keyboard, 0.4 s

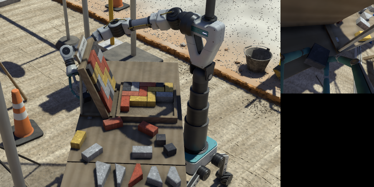R -351 1382 1912, 32 72 -62, -80 -15 -58, 32, tips 0 -57 201, 3 1 197, -6 1 198. Base. Camera 2288, 0 58 82, 100 0 0

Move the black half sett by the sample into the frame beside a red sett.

> a16 r10 w11 i2 q1 j4
